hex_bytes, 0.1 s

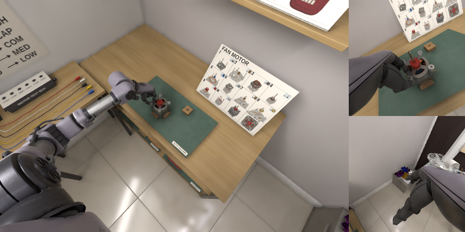R 430 587 -134, 12 94 32, 94 0 -35, 96, tips 15 -12 123, 26 105 124, 5 106 125, -16 106 122, -40 102 103. L -127 730 457, 9 98 -19, -71 -7 -70, 2, tips 15 -34 124, 21 -59 125, 5 -44 64, -12 -42 57, -28 -39 52. Base. Head 43 63. Camera 833, 0 89 45, 100 0 0

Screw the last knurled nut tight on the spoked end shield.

8008008008008008000008008008008008008008008008008008008008008008007FF8038047FB7FC81EFFF8008008008008008008007FF7F08008008008007FF7EF800800800800800
